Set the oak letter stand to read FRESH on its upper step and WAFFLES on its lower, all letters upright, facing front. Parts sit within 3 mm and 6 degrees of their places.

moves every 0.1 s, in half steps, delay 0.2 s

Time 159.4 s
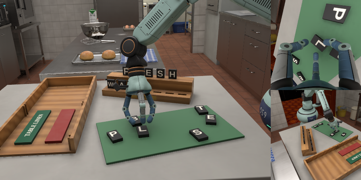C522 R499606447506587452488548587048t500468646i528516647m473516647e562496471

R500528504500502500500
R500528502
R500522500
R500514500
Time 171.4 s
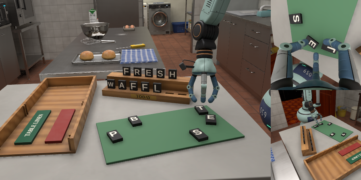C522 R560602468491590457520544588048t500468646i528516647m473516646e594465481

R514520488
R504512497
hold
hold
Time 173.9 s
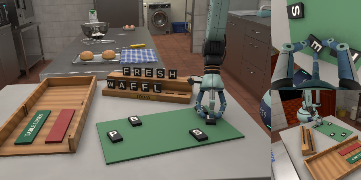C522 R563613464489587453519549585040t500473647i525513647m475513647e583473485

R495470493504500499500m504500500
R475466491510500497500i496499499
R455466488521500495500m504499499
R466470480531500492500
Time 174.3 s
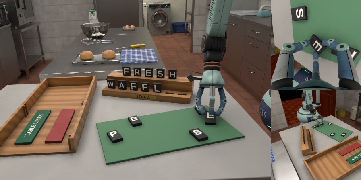C522 R561608462490589456520545587040t500473647i525514647m476514648e588468480

R489476474537500491500m504499498
R505476474539500491500i495499499
R513472479537500493500i495498499m504499498
R514472486533502494500
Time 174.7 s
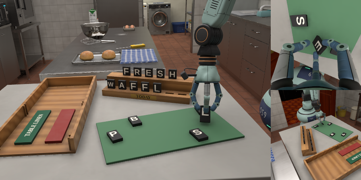C522 R557603459495597477522524595040t500473647i525514647m476514647e594463470

R507484495m505499499
R502496500506500499500i494499498m505499499
hold
Rm506499498
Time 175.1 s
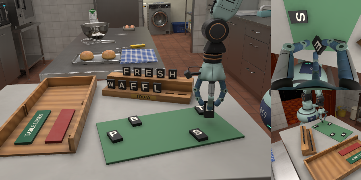C522 R559599457498600495522505597039t500473647i524513647m476513647e601460463

hold
R497498508t500502500i495499499m504499499
R489490527502502498500t500505498i492497497m507497497
R478484550506504499500i493497497
R465482572508504499500m507497498
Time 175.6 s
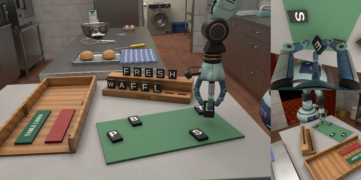C522 R559598458499600495522505597038t500474647i524513647m476513647e601460464

R459484588512504498500i493498498
R456486597517506496500
R453486601519506496500m507499498
R453486603519506496500
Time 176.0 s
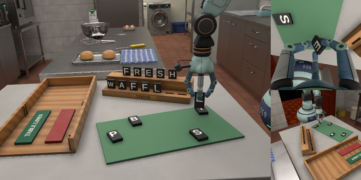C522 R551595475501600502526498597034t500478645i524511646m476511646e599461469

R453486603519506496500
R453486603519506496500
R454490597517506496500
R459496588514504498500
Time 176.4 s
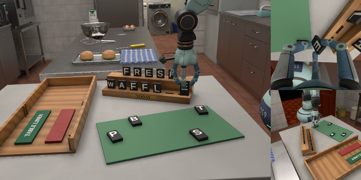C522 R541591497504599514530485594034t500478645i524511646m476511646e593464475

R467504570512502500500
R478512548510502499500
R486516529
R492514513
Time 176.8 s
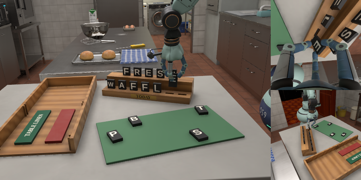C522 R534591513506597522532477592034t500478645i524511646m476511646e588468480

R498510502
hold
hold
hold
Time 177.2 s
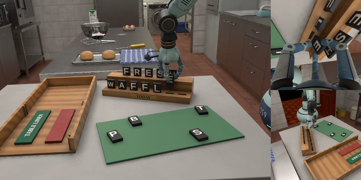C522 R532594517507597524533475591034t500478645i524511646m476511646e585471481

R499514490505500505500
R498526482507500511500
R500524486499500512500
R504516499491500511500
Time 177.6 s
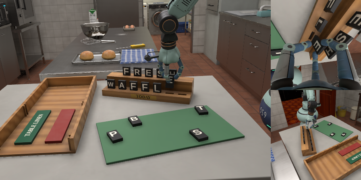C522 R532596516504596527533473591034t500478645i524511646m476511646e584471480

R503510506
R501506504
R502504502
R503504504
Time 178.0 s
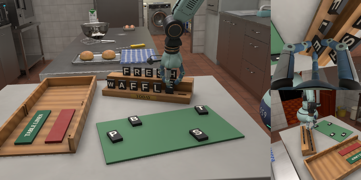C522 R532599515498597523535479591034t500478645i524511646m476511646e585471482

R506506503502500498500
R504506497509500493500
R497508490516500488500
R490510485520502482500
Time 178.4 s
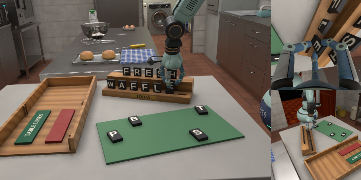C522 R533600516500597524534477591034t500478645i524511646m476511646e584472481

R488510486514502486500
R491512491505500491500
R495510495499498496500
R496506498496500500500
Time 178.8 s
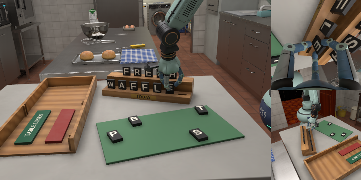C522 R531602513510593535532464588034t500478645i524511646m476511646e578477478

R498504498
R498502500498500500500
hold
R500500500
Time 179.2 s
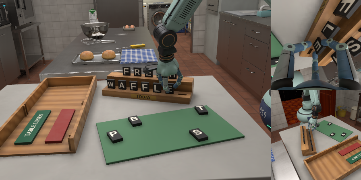C522 R531604513510594533532465588034t500478645i523511646m476511646e577478478

hold
R500498498t500498501i496500499m505500499
R502496498t500494502i501503500m500503500
R502494500t500491501i503504500m497504500
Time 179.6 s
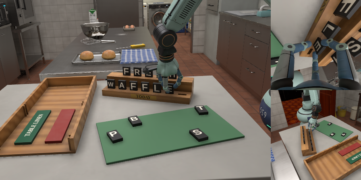C522 R531604513510594533531466588034t500478645i523511646m476511646e577477478

R502494500t500493501i503504500m497504500
Ri503503500m497503500
R500498500i502501500m499502500
hold
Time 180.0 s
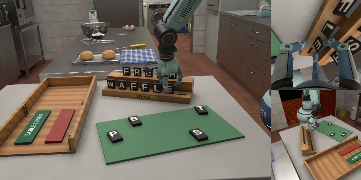C522 R531602513510594533531466589047t500469647i527516647m473515647e578477478

hold
hold
Ri499500500m500499500
hold
